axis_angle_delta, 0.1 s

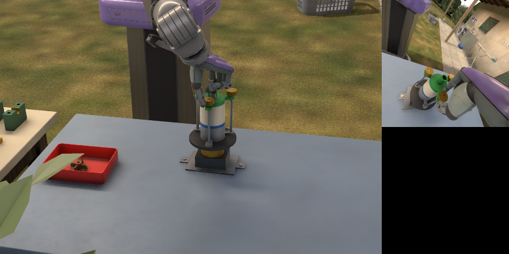R 606 408 1002, 0 0 -100, -93 37 0, 7, tips 15 30 122, 15 67 123, 6 36 87, -9 31 79, -18 32 70. Base. Camera 1735 777 1561, -83 -30 -47, -33 94 -2

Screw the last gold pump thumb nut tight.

position: 0.0 0.0 0.0; rotation: -0.02 0.02 -1.00 2.5; gripper: 0.0; thumb: 0.2 1.7 -0.6; index: 0.2 -1.8 -0.4; middle: 0.1 -0.2 -0.4; ring: 0.0 -0.1 -0.4; little: 0.2 -0.1 -0.4
base: 0.0 0.0 0.0
